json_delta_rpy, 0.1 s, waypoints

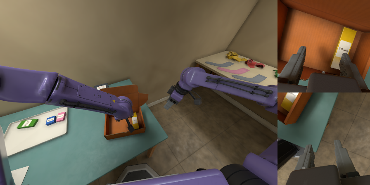R 426 -217 202, 6 25 -97, 76 -64 -11, 40. L 421 42 118, 31 5 -95, 20 -98 2, 65. Base. Camera 129 -10 637, 68 -8 -72, -12 -99 0

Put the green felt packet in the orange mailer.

{"right": {"position": {"x": 0.5, "y": -0.1, "z": 0.1}, "rotation": {"roll": -0.1, "pitch": 0.0, "yaw": 0.0}}, "left": {"position": {"x": -10.4, "y": 110.5, "z": 2.5}, "rotation": {"roll": -1.1, "pitch": 3.0, "yaw": 13.2}, "grip": 0.75}, "base": {"forward": 0.4, "left": 0.0, "turn_left": 0.0}}
